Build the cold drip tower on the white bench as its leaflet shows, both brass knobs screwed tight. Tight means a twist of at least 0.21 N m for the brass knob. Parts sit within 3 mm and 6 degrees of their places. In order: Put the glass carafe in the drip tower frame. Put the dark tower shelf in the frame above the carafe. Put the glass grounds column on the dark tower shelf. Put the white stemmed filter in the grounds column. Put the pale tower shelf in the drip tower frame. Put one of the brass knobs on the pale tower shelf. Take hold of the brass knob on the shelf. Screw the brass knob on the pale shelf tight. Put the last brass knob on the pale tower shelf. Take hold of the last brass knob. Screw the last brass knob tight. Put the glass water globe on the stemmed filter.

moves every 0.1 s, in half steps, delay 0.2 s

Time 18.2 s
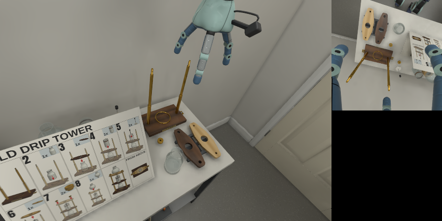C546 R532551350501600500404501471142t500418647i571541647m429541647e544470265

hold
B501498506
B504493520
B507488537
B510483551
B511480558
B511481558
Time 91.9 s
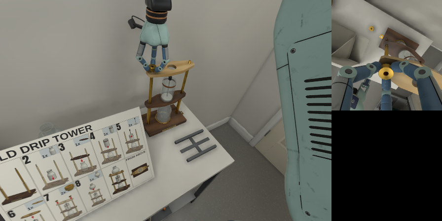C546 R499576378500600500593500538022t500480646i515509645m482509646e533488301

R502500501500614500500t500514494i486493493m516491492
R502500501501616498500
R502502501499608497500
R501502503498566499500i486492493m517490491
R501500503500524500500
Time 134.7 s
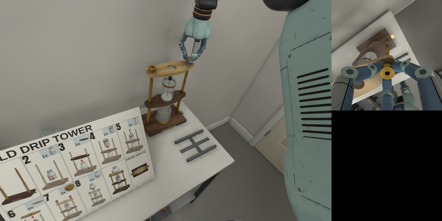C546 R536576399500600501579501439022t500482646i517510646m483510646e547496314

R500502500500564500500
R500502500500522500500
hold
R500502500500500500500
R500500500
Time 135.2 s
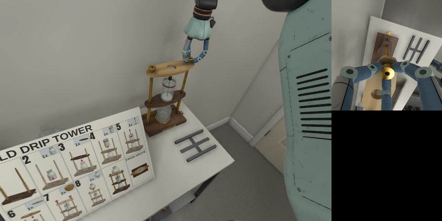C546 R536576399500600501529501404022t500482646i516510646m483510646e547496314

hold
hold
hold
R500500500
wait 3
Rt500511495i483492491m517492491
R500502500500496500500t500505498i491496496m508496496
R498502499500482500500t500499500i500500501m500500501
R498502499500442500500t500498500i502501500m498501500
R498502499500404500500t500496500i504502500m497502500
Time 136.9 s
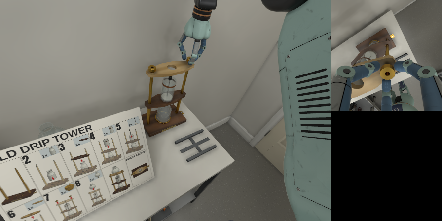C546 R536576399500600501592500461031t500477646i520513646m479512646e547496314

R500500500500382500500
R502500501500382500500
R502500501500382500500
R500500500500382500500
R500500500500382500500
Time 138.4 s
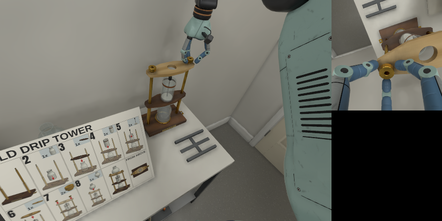C546 R536576399500600500402500517035t500474646i522513646m477513646e547496314

R500500500500380500500
R500500500502382501500
R500500500502382501500
R500500500500390500500
R500500500500432500500
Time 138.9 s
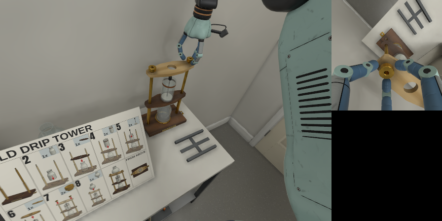C546 R536575399500600500441500419035t500474646i522513646m477513646e547496314

hold
hold
hold
R500500500500502500500t500504500i496498500m504498500
R500500500500506500500
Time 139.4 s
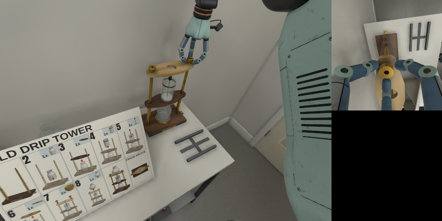C546 R536575399500600500490500401035t500474646i522513646m477513646e547496314

R500500500500516500500t500504500m504498500
R500500500500530500500t500504500i496498500m504498500
R500500500500564500500t500504500i496498500m504498500
R500500500500598500500t500502499i498498499m503498499
R500500500498614499500t500507497i491495495m509494495
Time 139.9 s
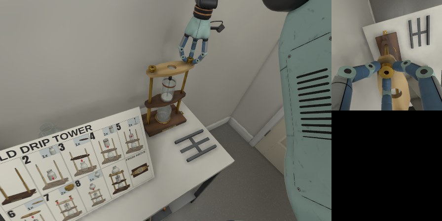C546 R536575399500600500471500404026t500479647i518510647m482511647e547496314

R500500500498616499500t500512494i485492491m515490491
R500500500500618500500t500513494i483492491m516489490
R500500500500616500500
R500498500498616499500i484493492
R500498500498616499500m515488491
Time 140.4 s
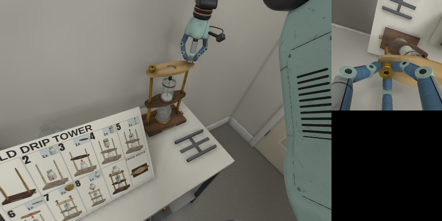C546 R536576399500600501402500480022t500481646i516509645m484511646e547496314

R502500501500618500500
R502498501500618500500
R501498498498618499500
R501500498498618499500
R501500498500616500500
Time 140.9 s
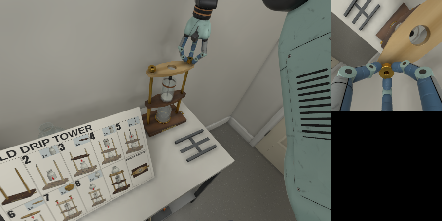C546 R536576399500600500439500579022t500481646i516509646m484510646e547496314

R501498498500616500500
R501498498500616500500
R501500498500616500500
R501500498500614500500m514487491
R501498498497616501500
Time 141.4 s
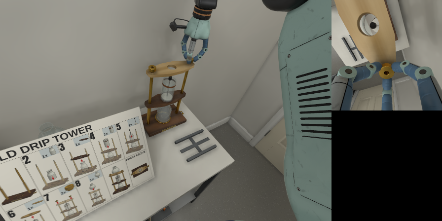C546 R536576399500600500543499590022t500481646i516509646m484510646e547496314

R501498498497618501500
R501500498500616500500
R499500497501618498500
R499498497498618499500
R498498499500618500500
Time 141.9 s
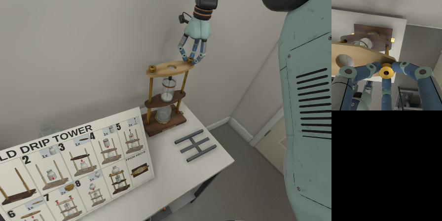C546 R536576399500600500600500503022t500481646i516509646m483509646e547496314

R498500499500616500500
R498500499500618500500
R498500499498608499500
R498498499500568500500
R498498499500526500500
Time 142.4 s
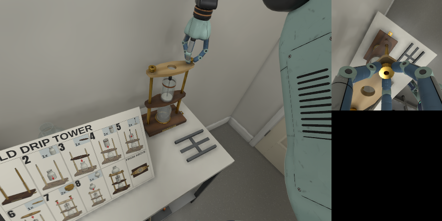C546 R536576399500600500548500412022t500481646i516509645m483509646e547496314

hold
hold
R500500500500494500500t500509496i488495495m511491494
R500500500500482500500t500503498i496498498m504497498
R498498499500442500500t500499500i501500500m499500500
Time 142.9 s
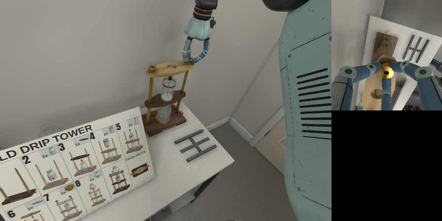C546 R536576399500600500529500404022t500481646i516509646m483509646e547496314

R498500499500402500500t500497500i503501500m498502500
R498500499502386501500t500496500i504501500m497502500
R500500500502384501500t500497500
R502500501500382500500
R502500501500382500500i501501500m499501500
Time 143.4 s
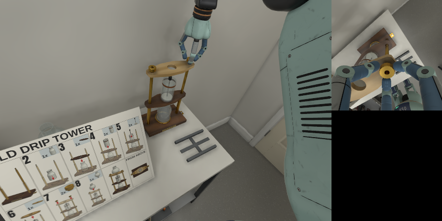C546 R536576399500600501587500450030t500476646i519511646m480511646e547496314

R500500500500384500500t500499500i501501500m499501500
R500500500500382500500i502501500m499501500
R500500500500380500500m499501500
R500500500500380500500
R500500500499380502500
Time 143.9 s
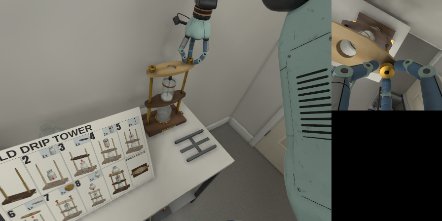C546 R536576399500600500583500556034t500475646i521512646m478512646e547496314

R500500500499382502500
R500500500502384501500
R500500500502382501500
R500500500500382500500
R500500500500384500500
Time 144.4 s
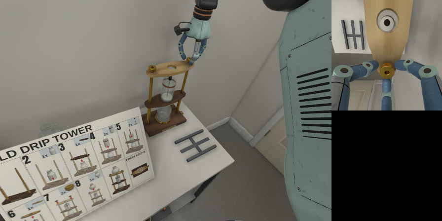C546 R536576399500600500485500599035t500475646i522512646m478513646e547496314

R500500500500382500500i500501501
R500500500502380501500
R500500500502382501500
R500500500500384500500
R500500500500382500500
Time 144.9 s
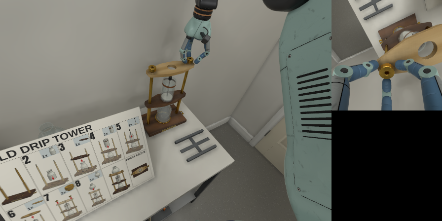C546 R536576399500600500404499529035t500475646i522513647m478513646e547496314

R500500500500380500500
R500500500502382501500
R500500500502380501500
R500500500502382501500
R500500500502392501500
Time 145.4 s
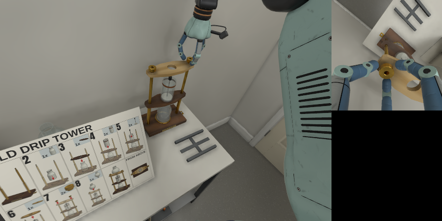C546 R536576399500600500432500426035t500475646i522513647m478513646e547496314

R500500500500430500500
hold
hold
hold
R500500500500502500500t500504501i495497500m504498501
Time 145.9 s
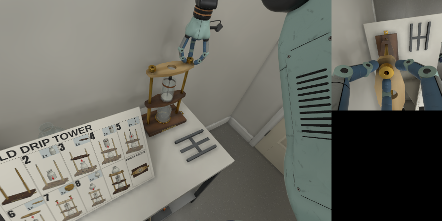C546 R536576399500600500490500401035t500475646i522513647m478513646e547496314

R500500500500506500500
R500500500500516500500t500504500m504498500
R500500500500530500500t500506500i495497500m505497500
R500500500500564500500t500505498i495497497m506497497
R500500500500600500500t500509496i489493494m512493494
R500500500500614500500t500514493i482490490m517489490
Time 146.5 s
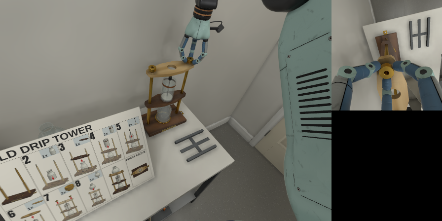C546 R536576399500600500477500403026t500479647i518510647m482511647e547496314

R500498500498618499500i482491490m516488490
R500498500498618499500
R500498500498616499500i483492491
R500498500500616500500
R500498500500616500500
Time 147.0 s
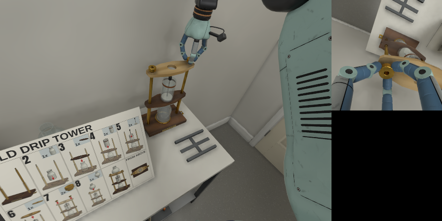C546 R536576399500600500405500470022t500481646i516509646m484511646e547496314

R500498500498616499500
R502498501498616499500
R502498501500616500500
R501498498500618500500
R501498498500618500500
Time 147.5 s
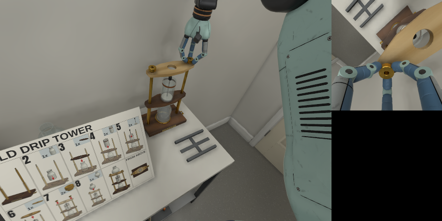C546 R536576399500600500430500571022t500481646i516509646m484510646e547496314

R501498498498618499500
R501498498498618499500
R501498498500618500500i482493491m515487491
R501498498500616500500
R501498498500616500500
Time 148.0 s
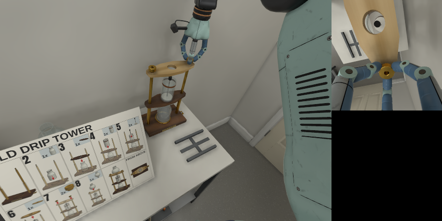C546 R536576399500600500532500595022t500481646i516509646m484511646e547497314

R501498498500616500500
R501498498500618500500
R501498498500616500500
R501498498498618499500
R501498498498616499500
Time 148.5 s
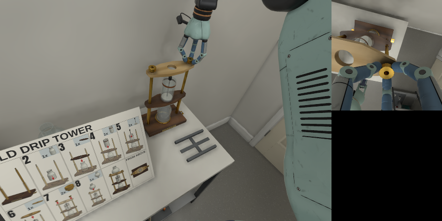C546 R536576399500600500599500514022t500481646i516510646m484510646e547496314

R499498497500616500500
R499498497500618500500
R498498499500610500500
R498498499500566500500
R498498499500524500500
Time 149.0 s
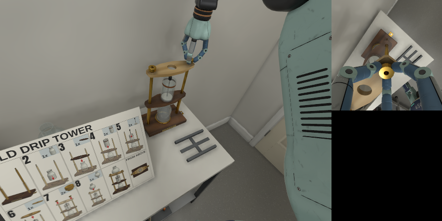C546 R536576399500600500556500417022t500481646i516510646m483510646e547496314

hold
hold
R500498500500496500500t500510495i488493493m512491493
R500498500500482500500t500504498i496498498m504497498
R498498499500442500500t500499500i501501500m499501500
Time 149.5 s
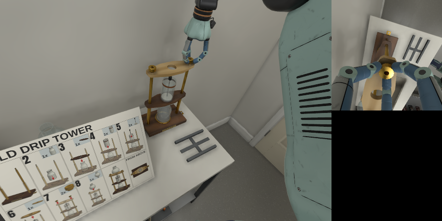C546 R536576399500600500529500404022t500481646i515510646m483510646e547496314

R498498499500404500500t500497500i503501500m498502500
R500500500500384500500t500495500i504502500m496503500
R500500500502382501500t500494500i505501500m495503500
R500500500502384501500t500497500m497502500
R500500500500384500500
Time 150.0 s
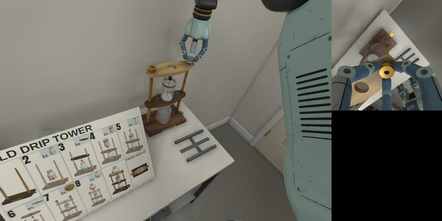C546 R536576399500600500581500441029t500477646i518512646m481511647e547496314

R500500500500382500500
R500500500500380500500
R500500500500380500500
R500500500500382500500
R502500501499380502500
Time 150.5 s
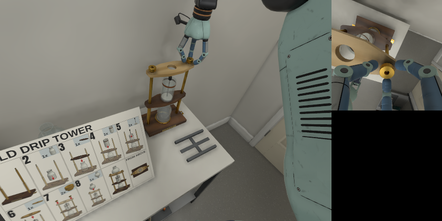C546 R536576399500600500588500547036t500474646i522513647m478513647e547496314

R502500501499382502500
R500500500502382501500
R498500499502384501500
R500500500500382500500
R500500500500380500500
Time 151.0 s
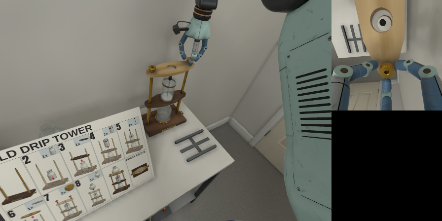C546 R536576399500600500496500600036t500474646i522513647m478513647e547496314

R500500500500382500500
R500500500502382501500
R500500500502380501500
R500500500500382500500
R500500500500382500500
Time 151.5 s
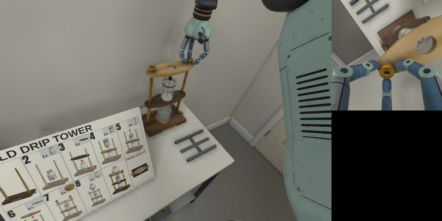C546 R536576399500600500408500540036t500474646i522513647m478513647e547496314

R500500500502382501500
R500500500502382501500
R500500500500382500500
R500500500500382500500
R500500500502392501500
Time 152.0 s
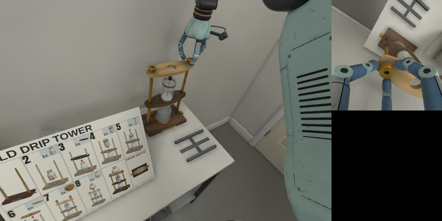C546 R536576399500600500424500435036t500474646i522513647m478513647e547496314

R500500500502430501500
hold
R500500500500496500500
hold
hold
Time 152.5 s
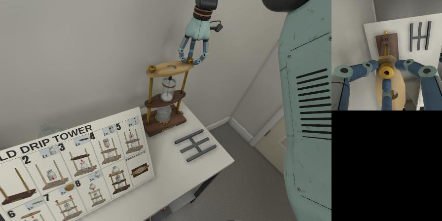C546 R536576399500600500489500401036t500474646i522513647m478513647e547496314

R500500500500504500500t500505500i496497500m504497500
R500500500500506500500
R500500500500514500500t500505500i496497500m504497500
R500500500500530500500t500505500i495498500m504498500
R500500500500566500500t500502499i497498499m503498499
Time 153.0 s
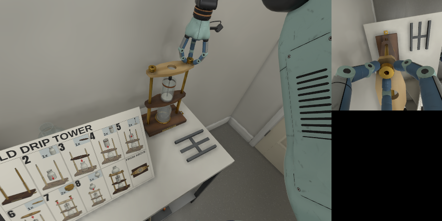C546 R536576399500600500486500401028t500478646i519511647m481511647e547496314

R500500500498598499500t500507497i490495495m509495495
R500500500498614499500t500512494i484492491m515490491
R500500500500616500500t500513493i483492490m516489490
R500498500500618500500t500512494i484492491m515489491
R500498500498618499500
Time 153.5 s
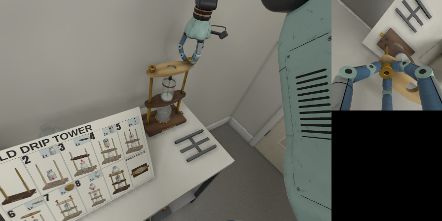C546 R536576399500600500420500440023t500481646i517509646m484511646e547496314

R500498500498616499500
R500498500500618500500
R500498500500616500500
R500498500498616499500
R500498500498618499500
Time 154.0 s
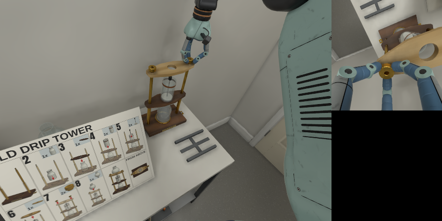C546 R536576399500600501410500545022t500481646i517509646m484510646e547496314

R500498500500616500500i484493492m514488492
R501498498500616500500
R503498499500618500500
R502498501500616500500
R501498498500616500500
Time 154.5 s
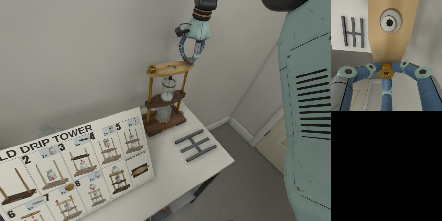C546 R536576399500600500500500600022t500481645i516509646m483510646e547496314

R501498498499618502500
R501498498497618501500
R501498498498616499500
R501498498500618500500
R501498498500616500500
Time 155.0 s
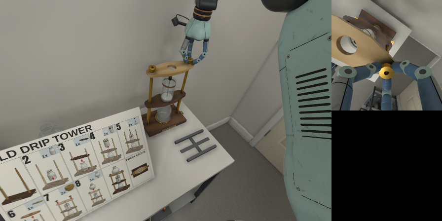C546 R536576399500600500589500545022t500481646i516509646m483510646e547496314

R501498498500618500500
R500498500498616499500m514488491
R498498499498616499500
R498498499500618500500
R498498499500610500500
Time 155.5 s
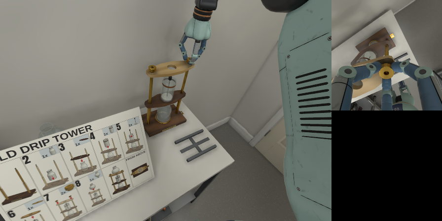C546 R536576399500600500581500441022t500481646i516509646m483509646e547497314

R500498500500568500500
hold
hold
hold
R498498499500496500500t500506497i492496496m507494496
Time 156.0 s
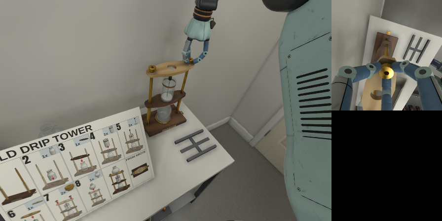C546 R536576399500600500529500404022t500481646i516509646m483509646e547496314

R498498499500484500500t500499500i500499500m501500500
R500498500500446500500t500498500i502501500m498501500
R500500500500410500500t500496500i503502500m497502500
R500500500500394500500
R500500500502390501500t500499500
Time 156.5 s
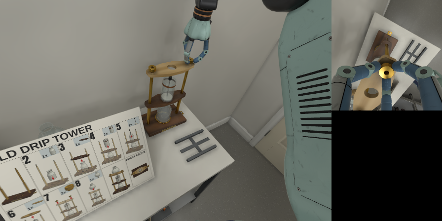C546 R536576399500600500555500416026t500478646i518511646m481510646e547496314

R500500500502390501500t500499500i502501500m498501500
R500500500500390500500i503501500m498501500
R500500500500390500500t500498501i503501501
R500500500500390500500m499501501
R500500500502390501500
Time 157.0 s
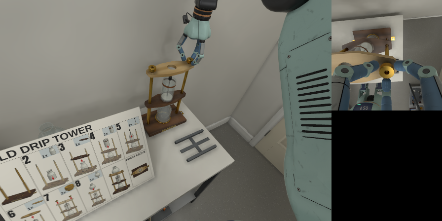C546 R536576399500600500600500504033t500476646i521512646m478512646e547496314

R500500500502390501500
R500500500500392500500
R500500500500392500500
R500502500500390500500
R500500500500390500500
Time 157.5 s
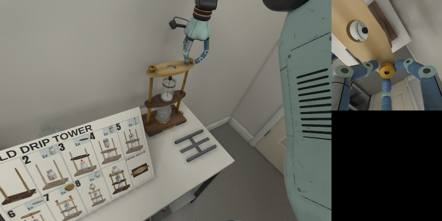C546 R536576399500600500548500588036t500474647i522513647m477513647e547496314

R500500500500390500500
R500500500500390500500
R500500500500390500500
R500500500500390500500
R500500500500392500500
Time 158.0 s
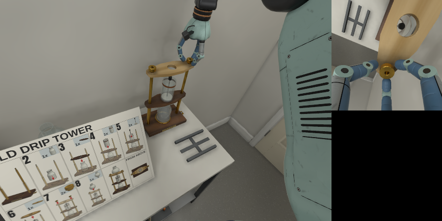C546 R536576399500600500448500585036t500474647i522513647m478513647e547496314

R500500500502392501500
R500500500502390501500
R500500500500390500500
R500500500500392500500
R500500500500392500500
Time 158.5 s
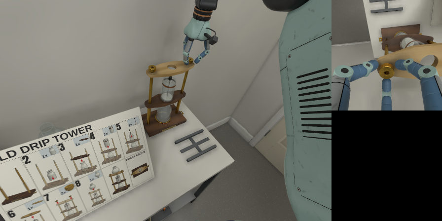C546 R536576399500600500400500498036t500474647i522513647m478513647e547496314

R500500500502392501500
R500500500502400501500
R500498500500436500500
R500500500500476500500
hold
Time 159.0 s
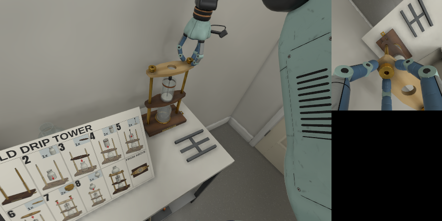C546 R536576399500600500444500417036t500474647i522513647m478513647e547496314

hold
R500500500500504500500t500506500i494497500m506497500
R500500500500506500500t500504499i496498498m504498498
R500500500500516500500t500512495i485492493m516491493
R500500500500530500500t500505500i496498500m505497500
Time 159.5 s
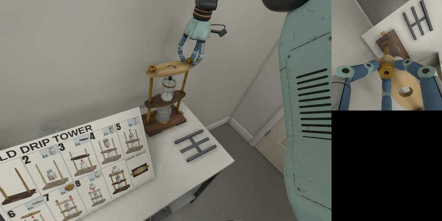C546 R536576399500600500447500415030t500477647i520511647m480511647e547496314

R500498500500564500500t500502499i497498499m504498499
R500498500498598499500t500512494i483491491m516490491
R500502500498612499500t500523487i471484480m528483479
R500500500500614500500t500526485i468483476m531481475
R501498498500614500500m529482477
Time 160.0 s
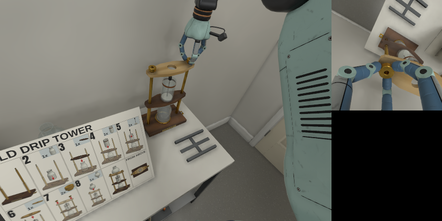C546 R536576399500600500409500459022t500481645i517509645m484510646e547496314

R501498498498616499500
R501498498498616499500t500524486
R501498498500614500500
R501498498500616500500
R501498498500616500500
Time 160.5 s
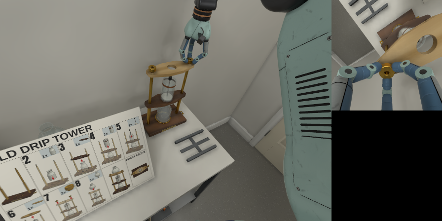C546 R536577399500600500421500562021t500481645i516509645m485510645e547496314

R500498500500616500500
R500498500500614500500
R500498500497616501500
R500498500499614502500
R500498500500600500500
